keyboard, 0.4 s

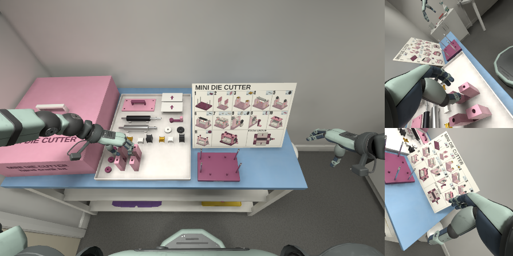R 409 502 266, 0 100 1, -35 -1 94, 81, tips 13 -10 103, 18 89 104, 4 90 105, -10 90 102. L -261 601 310, 6 100 -7, -98 4 -20, 28, tips 13 -19 105, 20 -60 105, 5 -60 105, -8 -34 56. Base. Head 0 55. Camera 742, 0 82 58, 100 0 0

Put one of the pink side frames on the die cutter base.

L> a40 f10 i4 e10 j3 x1
